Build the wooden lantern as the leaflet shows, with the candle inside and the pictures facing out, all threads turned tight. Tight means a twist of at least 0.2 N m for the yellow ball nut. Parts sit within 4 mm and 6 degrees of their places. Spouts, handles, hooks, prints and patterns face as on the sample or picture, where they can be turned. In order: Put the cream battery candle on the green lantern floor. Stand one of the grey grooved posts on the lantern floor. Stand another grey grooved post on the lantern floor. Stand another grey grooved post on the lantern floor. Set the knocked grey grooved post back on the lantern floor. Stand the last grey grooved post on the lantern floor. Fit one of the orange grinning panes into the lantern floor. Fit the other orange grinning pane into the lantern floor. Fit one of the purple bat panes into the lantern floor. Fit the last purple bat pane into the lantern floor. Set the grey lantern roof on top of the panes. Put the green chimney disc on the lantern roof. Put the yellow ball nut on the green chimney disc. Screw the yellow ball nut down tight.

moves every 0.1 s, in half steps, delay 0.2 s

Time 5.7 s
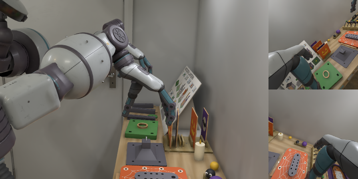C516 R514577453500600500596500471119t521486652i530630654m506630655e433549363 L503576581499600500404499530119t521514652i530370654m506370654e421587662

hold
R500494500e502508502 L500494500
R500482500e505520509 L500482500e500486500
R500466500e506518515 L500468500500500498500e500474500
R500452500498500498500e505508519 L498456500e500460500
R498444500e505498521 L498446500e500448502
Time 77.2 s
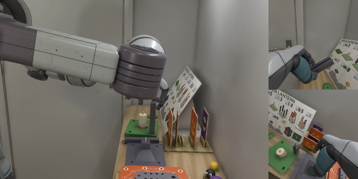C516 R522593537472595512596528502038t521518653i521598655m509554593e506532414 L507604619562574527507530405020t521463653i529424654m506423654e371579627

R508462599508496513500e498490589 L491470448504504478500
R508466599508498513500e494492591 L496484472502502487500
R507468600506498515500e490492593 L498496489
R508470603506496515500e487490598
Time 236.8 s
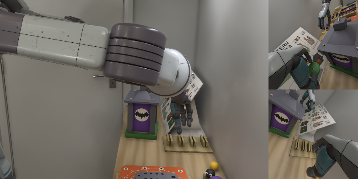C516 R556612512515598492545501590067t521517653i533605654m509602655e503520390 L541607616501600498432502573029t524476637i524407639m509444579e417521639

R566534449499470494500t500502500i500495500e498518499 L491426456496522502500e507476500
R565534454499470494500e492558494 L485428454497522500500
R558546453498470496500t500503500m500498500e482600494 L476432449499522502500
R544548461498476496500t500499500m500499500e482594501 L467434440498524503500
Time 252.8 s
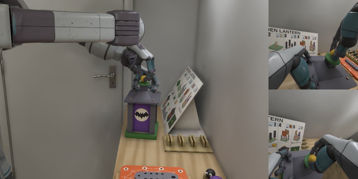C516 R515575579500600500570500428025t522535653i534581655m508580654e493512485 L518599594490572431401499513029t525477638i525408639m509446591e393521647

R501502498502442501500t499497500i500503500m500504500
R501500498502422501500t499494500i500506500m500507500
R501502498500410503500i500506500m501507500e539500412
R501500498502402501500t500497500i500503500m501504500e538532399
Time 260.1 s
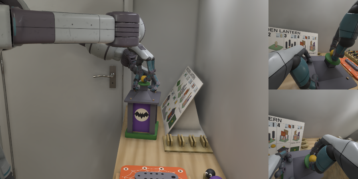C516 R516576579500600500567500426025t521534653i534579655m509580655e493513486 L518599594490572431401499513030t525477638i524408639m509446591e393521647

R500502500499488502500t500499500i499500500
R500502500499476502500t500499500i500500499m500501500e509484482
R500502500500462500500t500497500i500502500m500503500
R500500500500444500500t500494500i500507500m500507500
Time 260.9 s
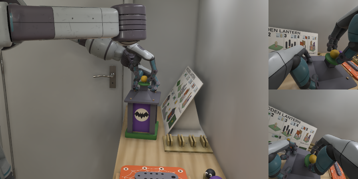C516 R515576579501600499595499470041t521527653i534589655m509588655e498508476 L518599594490572431401500513030t525477638i524408639m509446591e393521647

R504500498502400501500
R504500498503400502500
R503500500503400502500e518506409
R504500498503408502500
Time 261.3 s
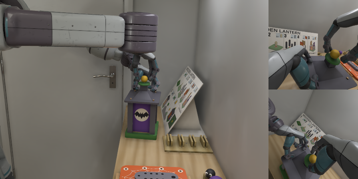C516 R515576578500600498591500542040t521528653i534588655m509588655e505513455 L518599594490572431401500513030t525477638i524408639m509446591e393521647

R504498498503418502500
R504502501502424504500
R504502501502426504500e503514480
R506502502502430504500
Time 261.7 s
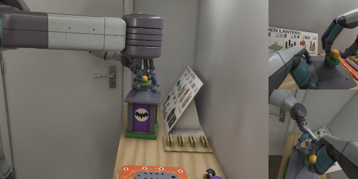C516 R515575578501600499547501588040t521528653i534588655m509588655e508515441 L518599594490572431401499513030t525477638i524408639m509446591e393521647

R506500502502432501500
R504500501502432501500
R503500502500430503500e493526532
R503502502500428503500
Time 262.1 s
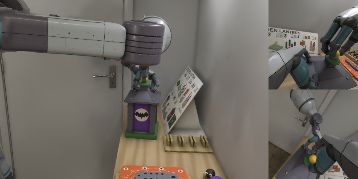C516 R515575578501600500497500600040t521528653i534588655m509588655e508519439 L518599594490572431401499513030t525477638i524408639m509446591e393521647

R502500504499422502500e485520566
R503504502499416502500
R502500504497408500500
R500502503496408502500e466486619
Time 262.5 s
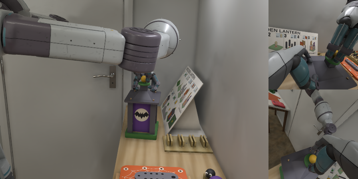C516 R516575578501600501438499579040t521528653i534588655m509588655e505525452 L518599594490572431401499513030t525477638i524408639m509446591e393521647

R499500504497422500500e468462606
R500498503497442500500
R503500500497470500500e481478548
R501502498
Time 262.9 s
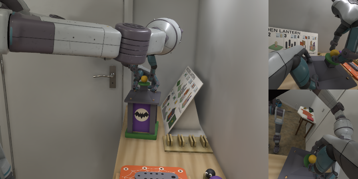C516 R516575579500600502407499537040t521528653i534588655m509588655e500523469 L518599594490572431401500513030t525477638i524408639m509446591e393521647

hold
hold
R502502501498500499500
Rt500501500i500499500m500499500
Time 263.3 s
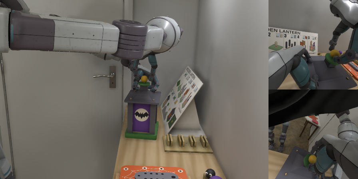C516 R516575578499600501404499529040t521528653i534588655m509588655e498520475 L518599594490572431401499513030t525477638i524408639m509446591e393521647

Rt500504500i500495500m500496500
R503500500500504500500t500505500i500494500m500494500
R503500500500506500500t500505500i500494500m500494500
R502502501500508500500t500505500i500494500m500494500
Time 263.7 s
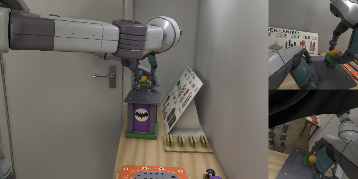C516 R516575578500600500404500529035t522531653i534585655m509585655e498520475 L518599594490572431401500513030t525477638i524408639m509446591e393521647

R500502503500516500500t500504500i500494500m500499500
R502502501499526502500t500501499i500499499m500498499
R503504500500544500500t500507498i499497499m500496498
R503504500500564500500t501512497i499495498m500494498e531504416
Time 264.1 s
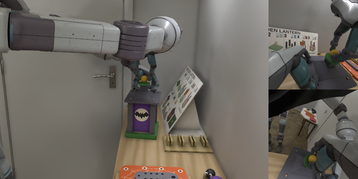C516 R516575578500600500408500539027t521534654i534579655m509581655e499520472 L518599594490572431401500513030t525477638i524408639m509446591e393521647

R501502498502578501500t502512497
R501502498503586500500t502513497i499493498m500494498e528478399
R502502501503586500500t503515496i499492498m500493497e523452410
R500502500503578500500
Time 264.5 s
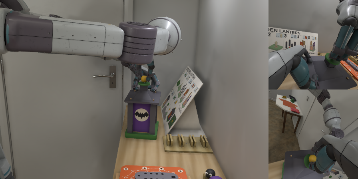C516 R516576578500600499436501577024t521535653i534579654m509580654e504521457 L518599594490572431401500513030t525477638i525408639m509446591e393521647

R500502500503570500500
R500502500503566500500e505430466
R500502503502562501500
R500502503502560501500
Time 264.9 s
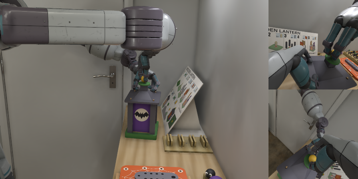C516 R516576578500600499492501600024t521535653i534579654m509580654e508506441 L518599594490572431401500513030t525477638i524408639m509446591e393521647

R499502502501558498500e500472497
R499504502500562497500e502522497
R499504502500570500500e504566505
R500504503500576500500e500590520
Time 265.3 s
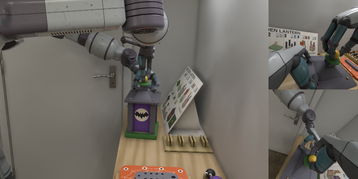C516 R516576578499600500530501595024t521535653i534579654m509580654e507498441 L518599594490572431401500513030t525477638i525408639m509446591e393521647

R500504503500586497500e494574541
R501504506498594496500
R500504507497600498500e481506588
R500504507497604498500t504515496m499494498
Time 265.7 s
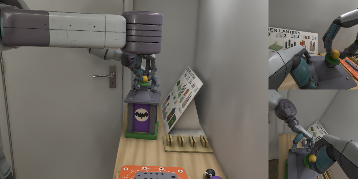C516 R516576578499600501578501563024t521536653i534579654m509579654e508513444 L518599594490572431401499513030t525477638i525408639m509446591e393521647

R501504506497606498500e467508610
R501504506497608498500e462500614
R502504504496608499500e455504614
R502504504496606499500e451496608
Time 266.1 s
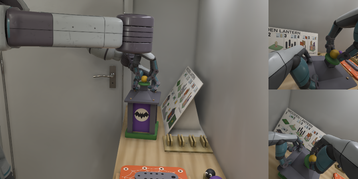C516 R516576579499600502600501492024t521535653i534579654m509579654e503515462 L518599594490572431401499513030t524477638i524407639m509446591e393521647

R502504504496592499500e453490592
R502502504496572499500e462474571
R500502503497544500500e475472546
R502502501497520500500
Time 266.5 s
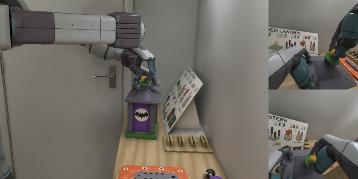C516 R516576579500600501570501429023t521536653i534579654m508580654e494514483 L518599595491572431401500513030t525477638i524407639m509446591e393521647

hold
hold
Rt505514497
R502502501500496500500t502507499i499496499m500497499
R502502501500494500500t499500500i500501500m500501500
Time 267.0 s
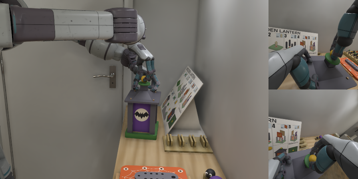C516 R516576579500600500560500420023t521536653i534579655m508580654e491510489 L518599594491572431401500513030t525477638i524407639m509446591e393521647

R502504501500492500500t499500500
R502504501499488502500t500499500m500501500
R502502501499476502500i500501500
R502502501500462500500t500498500m500502500
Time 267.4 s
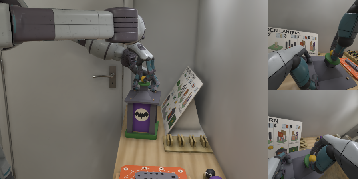C516 R516576579500600500562500422026t521535653i534581655m508581654e492510488 L518599594491572431401500513030t525477638i524407639m509446591e393521647

R500502500502442501500t500494500i500506500m500506500e527472450
R501502498502424501500t500494500i500506500m500507500e536486429
R500500497502410501500t500496500m501506500e542510411
R500502497502402501500i499502500m501502500e543536400
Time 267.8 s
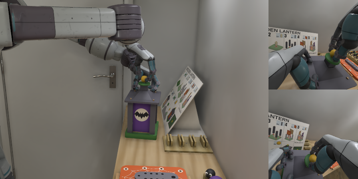C516 R515576579500600500581500442032t521532653i534583655m508584654e495507482 L518599594491572431401500513030t525477638i524407639m509446591e393521647

R501502498502400501500m500499500e538556393
R501502498502400501500
R504502498502400501500
R504500498502402501500
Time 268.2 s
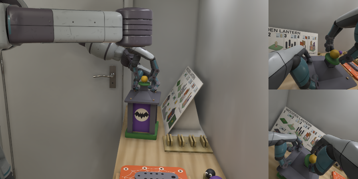C516 R515576579500600499600500507040t521528653i534588655m509589654e503512462 L518599594491572431401500513030t525477638i524407639m509446591e393521647

R503500500503408502500
R503500500503412502500e510508437
R503502500502420504500
R504502501502430504500e505488474
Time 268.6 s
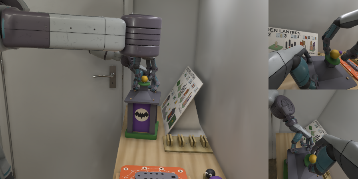C516 R515576578501600499571500571040t521528653i533588655m509588654e507515445 L518599594490572431401500513030t525477638i524407639m509446591e393521647

R503502502502434504500e503466490
R504500501500436503500
R504498501500436503500e497522508
R504504501500436503500
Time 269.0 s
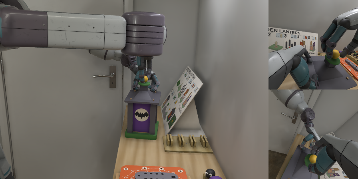C516 R515576578501600499524501597040t521528653i533588655m509588654e508512439 L518599594490572431401500513030t525477638i524408639m509446591e393521647

R506500502500434503500
R503502502500430503500
R502502504500424503500e486534562
R502500504499418502500
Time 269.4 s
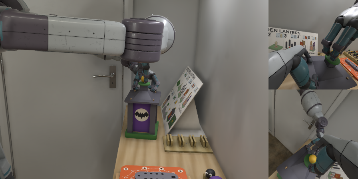C516 R516576578501600500477501597040t521528653i533588655m509588654e507519442 L518599594490572431401500513030t525477638i524407639m509446591e393521647

R502500504497410500500
R499500504497418500500e472482604
R499500504497434500500e474464588
R502498501497460500500
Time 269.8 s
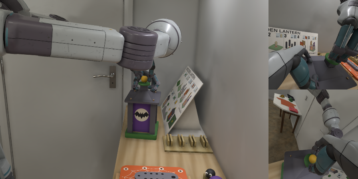C516 R516576578500600501421499561040t521528653i533588655m509588654e502523463 L518599594490572431401499513030t525477638i524407639m509446591e393521647

R501500498497484500500
hold
R503500500
Ri500499500
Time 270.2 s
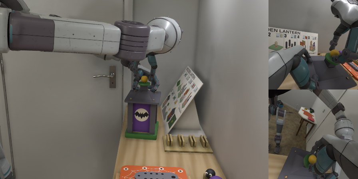C516 R516576578499600501408499540040t521528653i533588655m509588654e500520470 L518599594490572431401500513030t525477638i525407639m509446591e393521647

Rt501504500i500495500m500497500
R502502501500504500500t501505500i500494500m500496500
R502502501500508500500i500494500m500496500
R503502500500510500500t500504500i500494499m500496500
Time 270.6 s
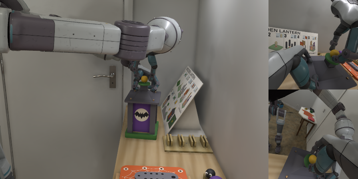C516 R516576578499600500408499540038t521529653i533586655m509587654e500520470 L518599594490572431401500513030t525477638i524407639m509446591e393521647

R503500500500516500500t500503500i500494499m500496500
R503500500500526500500t500499500i500499500m500496500e514496465
R503502500500544500500m500496500
R503502500500566500500t501504499i499497499m500499499
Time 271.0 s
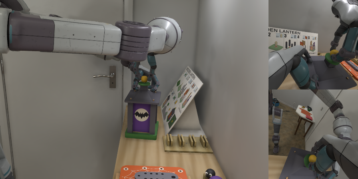C516 R516576578500600500412500547028t521533653i534581655m509581654e501521467 L518599594490572431401500513030t525477638i524407639m509446591e393521647

R502502497500578500500t501511498i499494498m500497498e527486408
R502500497503582500500t501517496i499492497m500494497e524456411
R501500498503580500500i499492498m500493498e516436425
R500500500503572500500i499492498m500493498
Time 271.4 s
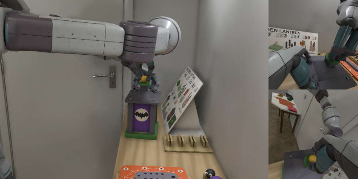C516 R516576578500600498439501580026t521534653i533580654m509581654e505519453 L518599594490572431401500513030t525477638i524407639m509446591e393521647

R499500502503566500500e505430464
R499502502503562500500t503514497
R502500501503560500500
R502502501502560501500e494446501
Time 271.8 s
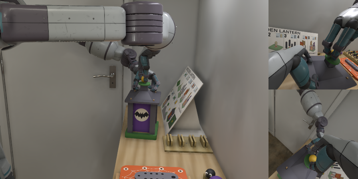C516 R516576578500600499495501600024t520536653i534579654m509580654e508501441 L518599594490572431401500513030t525477638i524407639m509446591e393521647

R499502502500558500500e499490502
R499502502500562500500e504540501
R500504503500574500500e506584509
R500504503500584497500e501586528
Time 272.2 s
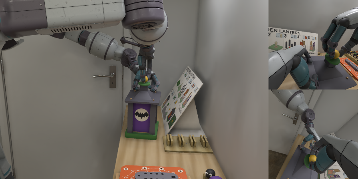C516 R516576578499600499532501595024t521536653i534579654m509580654e507495441 L518599594490572431401500513030t525477638i524407639m509446591e393521647

R499504504500592497500
R499504504498598499500
R500504507497602498500
R501504506497604498500
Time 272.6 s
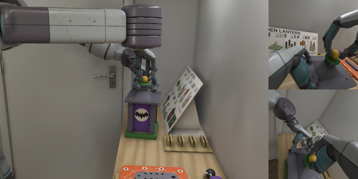C516 R516576578499600501579501561024t521536653i534579654m509580654e507509446 L518599594490572431401499513030t525478638i525407639m509446591e393521647

R501504506497604498500
R501504506496602499500
R500504503496602499500e453512607
R500504503496600499500e453496600
